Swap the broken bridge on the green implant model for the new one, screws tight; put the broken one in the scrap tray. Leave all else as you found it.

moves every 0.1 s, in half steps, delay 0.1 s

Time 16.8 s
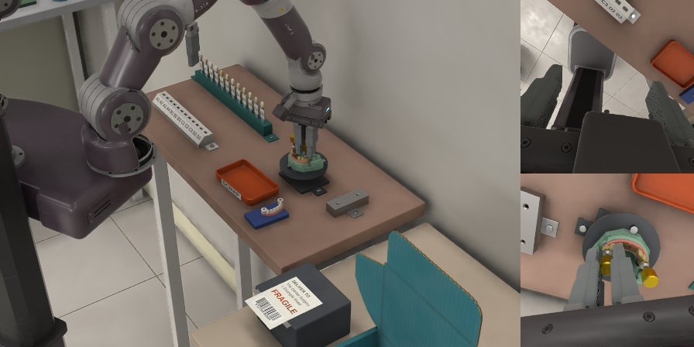C535 R515739613500600500406500534014e478627590 L443702651499600500587500450094e388610625

R498496501500380500500
R498496501500378500500
R497496502501378502500
R497496502501376502500
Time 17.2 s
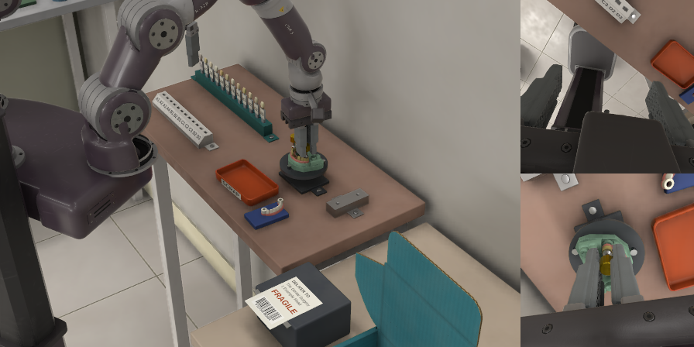C535 R515739613501600500413500450014e478627590 L443702651499600500587500451094e388610625

R497496502500376500500
R496496500500378500500
R496496500501382502500
R496496500500392500500e507496503 Le503502501
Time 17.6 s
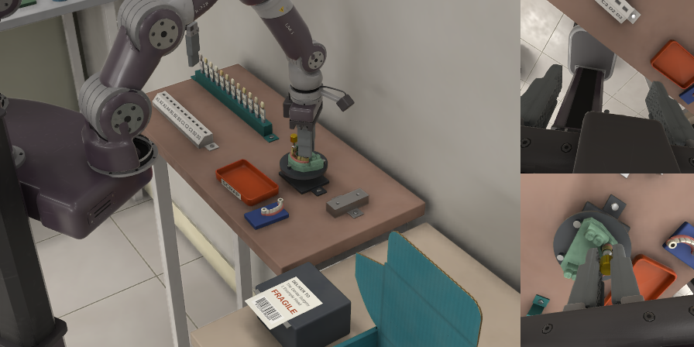C535 R515738614501600500483500401014e478627590 L443702651499600500587500451094e388610625

R496496500500414500500
R496496500500450500500
R496496500500480500500
hold
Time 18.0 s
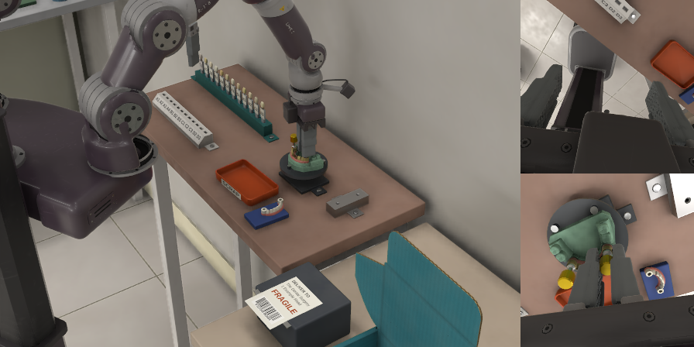C535 R515738614501600500534500406014e478626591 L443702651499600500587500451094e388610625

hold
R496496500500532500511
R496496500500566500500
R496496500500596500500
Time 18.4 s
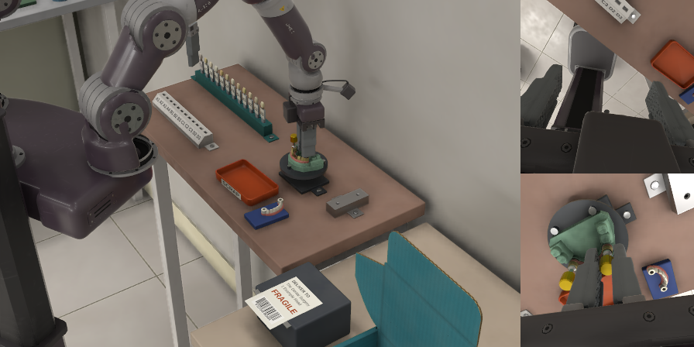C535 R515738614501600500522500402025e478626591 L443702651499600500587500451094e388610625

R496498498500614500500
R498500497500622500500
R499500498500622500500
R497498499500622500500
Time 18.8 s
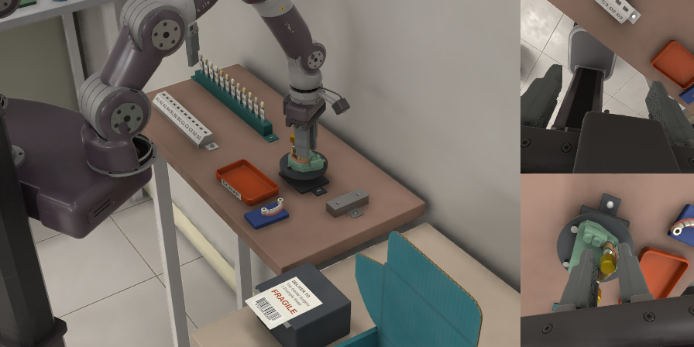C535 R515739614500600500436500423025e478626591 L443702651499600500587500451094e388610625

R497496499500622500500
R497496499500622500500
R497498499500622500500
R497498499500624500500
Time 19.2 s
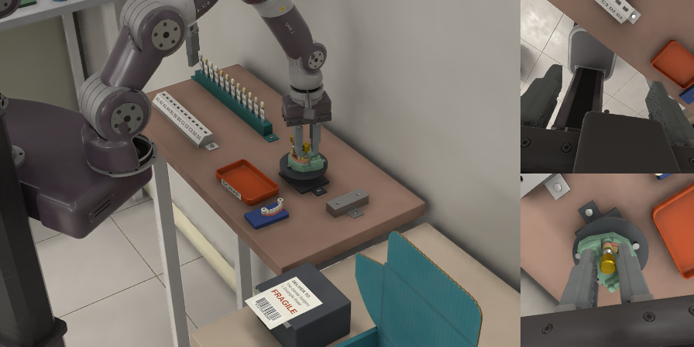C535 R515738614500600500401500490025e478626590 L443702651499600500587500451094e388610625

R497498499500622500500
R496498498500622500500
R496498498500622500500
R497498499500622500500
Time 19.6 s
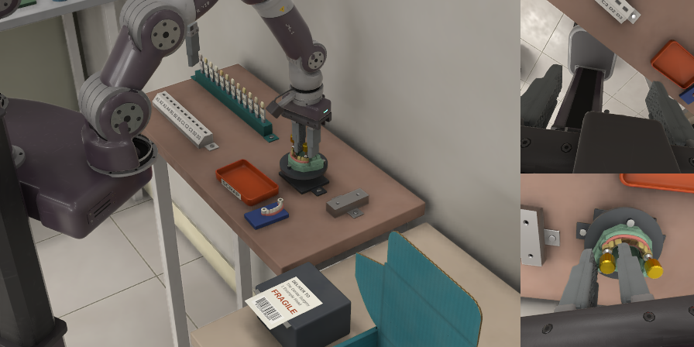C535 R515738614500600500429500570025e478626590 L443702651499600500587500451094e388610625

R497498499500622500500
R496498500500622500500
R496496500500624500500
R497496499500622500500
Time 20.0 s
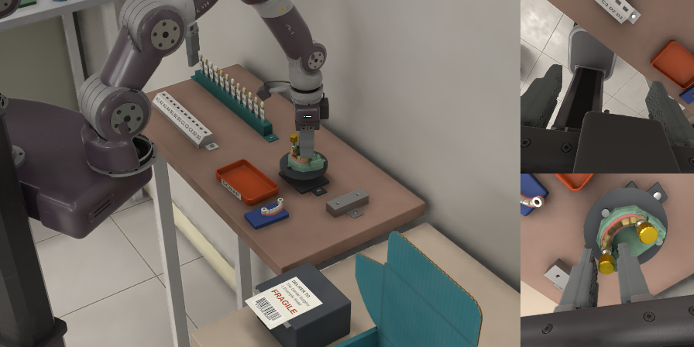C535 R515739614500600500509500600025e478626590 L443702651499600500587500451094e388610625

R496498498500622500500
R496498498500622500500
R497498499500622500500
R497498499500622500500
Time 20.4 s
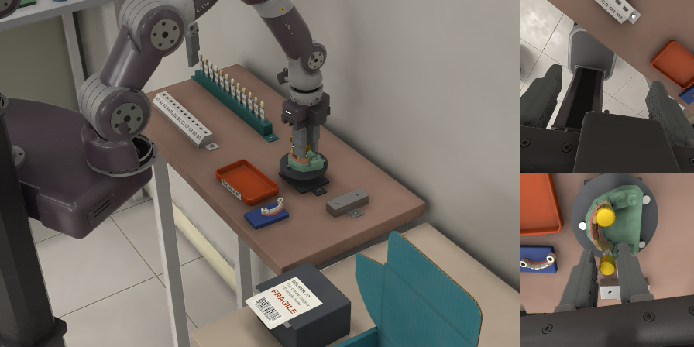C535 R515738614500600500582500557025e478626590 L443702651499600500587500451094e388610625

R497498499500622500500
R497496499499622498500
R497496499499620498500
R497498499500608500500
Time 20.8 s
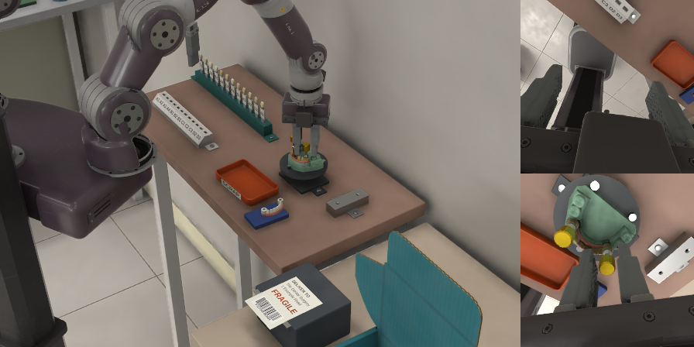C535 R515738614500600500596500473025e478627590 L443702651499600500587500451094e388610625

R497498499500586500500
R497498499500552500500
hold
hold
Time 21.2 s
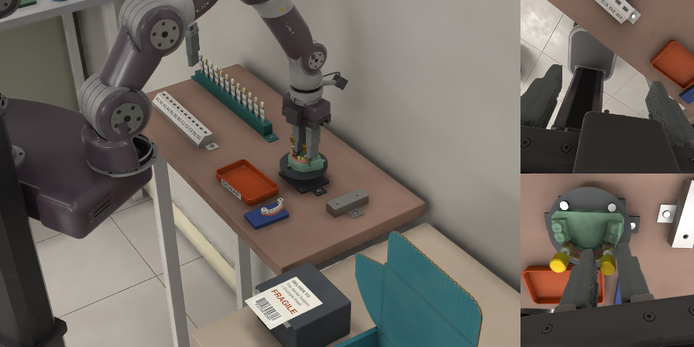C535 R515738614500600500570500429025e478627590 L443702651499600500587500451094e388610625

hold
R497498499499468498475
R497498499500434500500
R497496499500406500500
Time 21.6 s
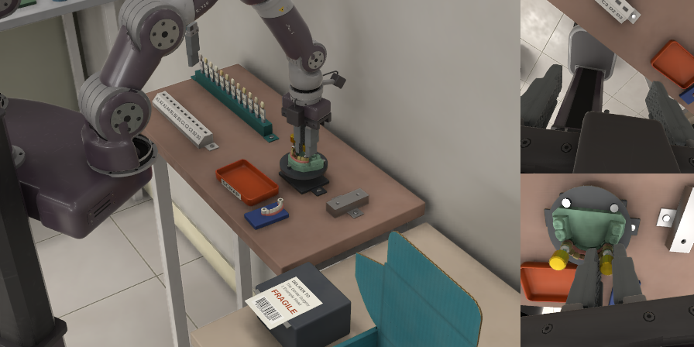C535 R515739614500600500580500440014e478627590 L443702651499600500587500451094e388610625

R497496499500388500500
R497496499500380500500
R497496499500378500500
R497496499500376500500
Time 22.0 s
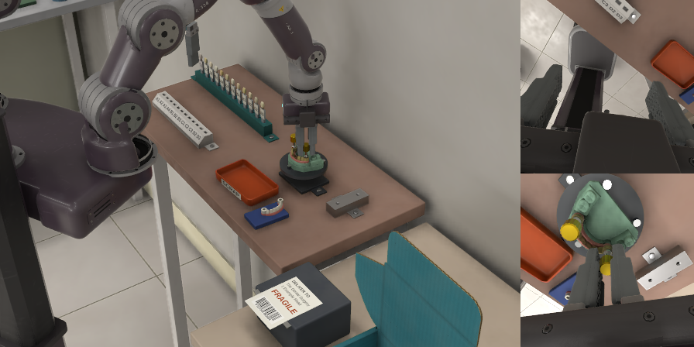C535 R515738614500600500599500515014e478627590 L443702651499600500587500451094e388610625

R497496499500380500500
R499496498501378502500
R499496498501376502500
R499496498500378500500
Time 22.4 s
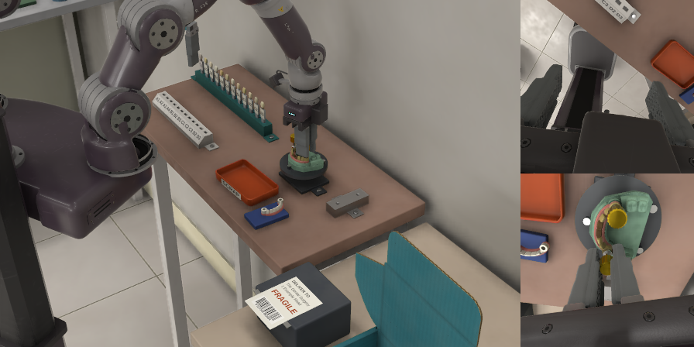C535 R514738614500600500552500586014e478627590 L443702651499600500587500451094e388610625

R499496498500378500500
R499494498501380502500
R498494501501376502500
R498494501500378500500
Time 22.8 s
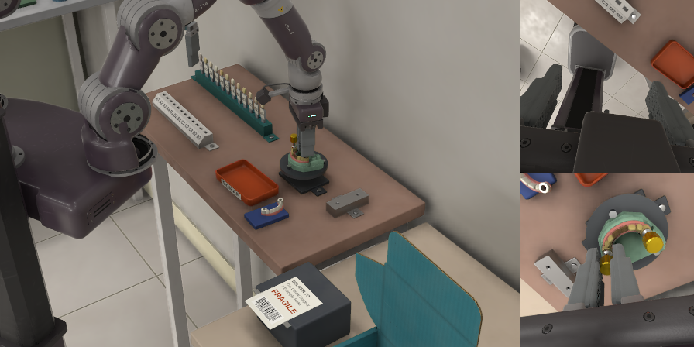C535 R514738613500600500467500594014e478627590 L443702651499600500587500451094e388610625

R498494501500378500500
R498494501500378500500
R498494501500380500500e507494503 Le500500500
R498494501500378500500
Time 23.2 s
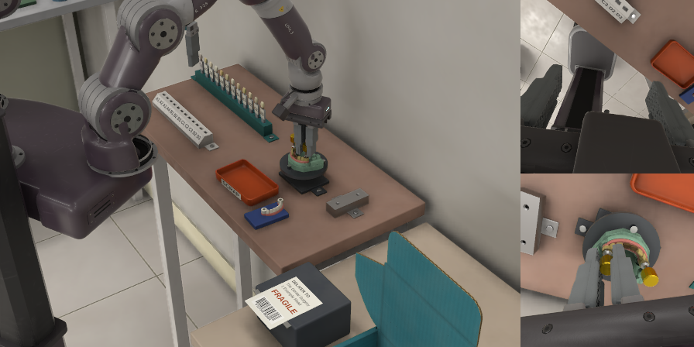C535 R515738613500600500406500535014e478627590 L443702651499600500587500450094e388610625

R498494501500376500500
R498494501501376502500
R498494501501378502500
R497494502501378502500
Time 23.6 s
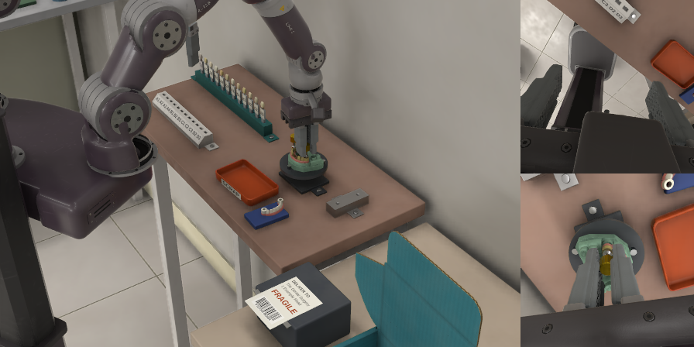C535 R515738613500600500413500450014e478626591 L443702651499600500587500451094e388610625

R496492500500376500500
R496492500501376502500
R496492500501380502500
R496492500500394500500
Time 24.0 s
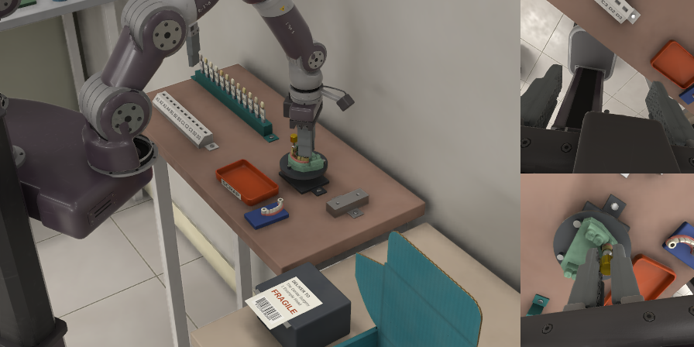C535 R515738613500600500484500401014e478626591 L443702651499600500587500451094e388610625

R496492500500414500500
R496492500501448502500
hold
hold
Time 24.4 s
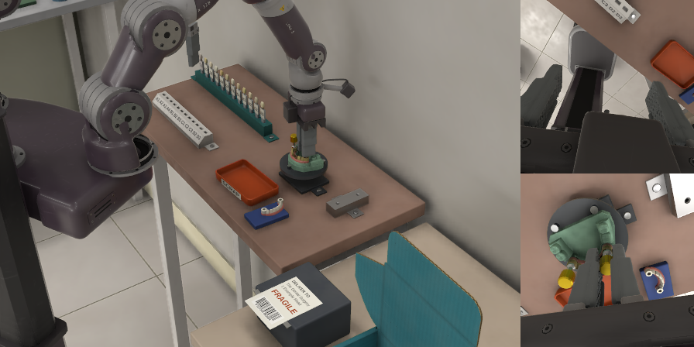C535 R515738614500600500535500406014e478626591 L443702651499600500587500451094e388610625

R497492499500500500500
hold
hold
R497498499500500500500
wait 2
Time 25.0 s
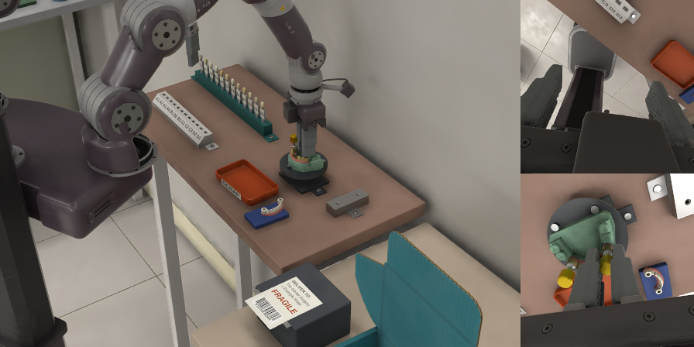C535 R515738614501600500535500406014e478626591 L443702651499600500587500451094e388610625

hold
R496496498500532500511
R494494499500566500500
R494494499500594500500
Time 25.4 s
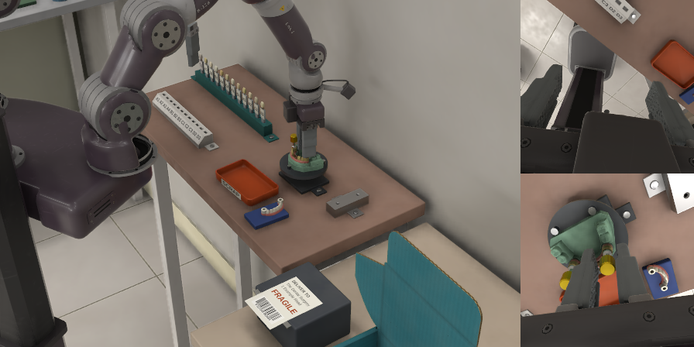C535 R515738614501600500520500402025e478626590 L443702651499600500587500451094e388610625

R494496499500610500500
R497498499500622500500
R497498499500622500500
R497498499500622500500
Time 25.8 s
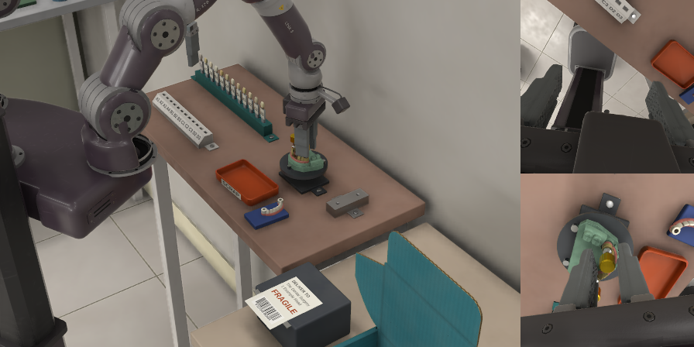C535 R515738614500600500444500417025e478626590 L443702651499600500587500451094e388610625

R497498499500622500500
R497498499500622500500
R497498499500622500500
R497498499500622500500
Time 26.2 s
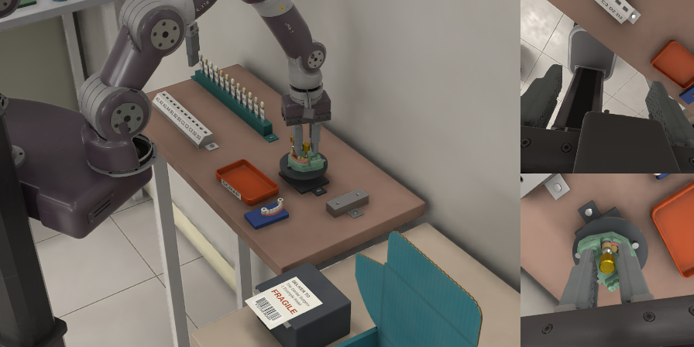C535 R515738614500600500401501490025e478626590 L443702651499600500587500451094e388610625

R496498498500624500500
R496498498500622500500
R497498499500622500500
R497496499500622500500
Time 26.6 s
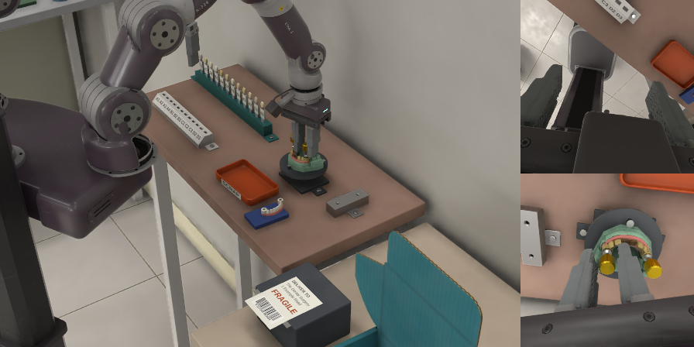C535 R515738613501600500428500570025e478626590 L443702651499600500587500451094e388610625

R497498499500622500500
R497498499500622500500
R497498499500622500500
R497498499500622500500
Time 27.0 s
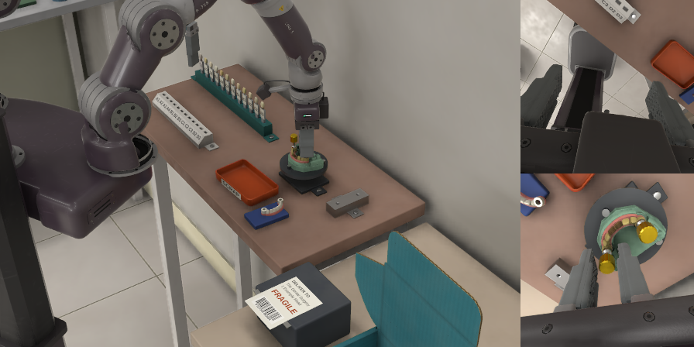C535 R515738614500600500509500600025e478626590 L443702651499600500587500451094e388610625

R497498499500622500500
R497498499500622500500
R497498499500622500500
R497498499500622500500
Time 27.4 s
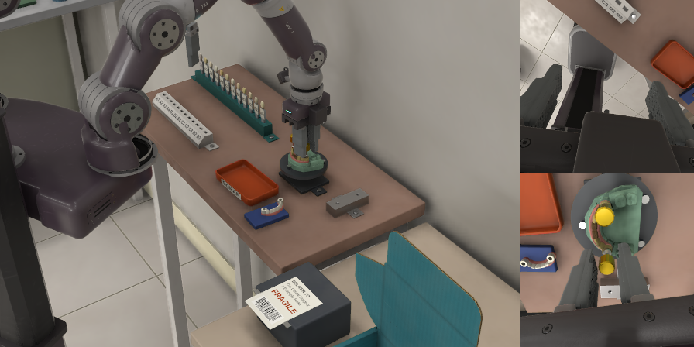C535 R515738614500600500582500557025e478626590 L443702651499600500587500451094e388610625

R496498498499622498500
R496498498499620498500
R497498499499620498500
R497498499500606500500
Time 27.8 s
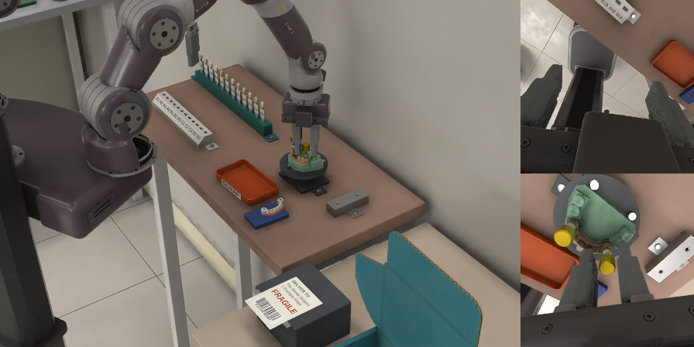C535 R515738613500600500596500474025e478626590 L443702651499600500587500451094e388610625

R497498499500588500500
R497498499500552500500
hold
hold
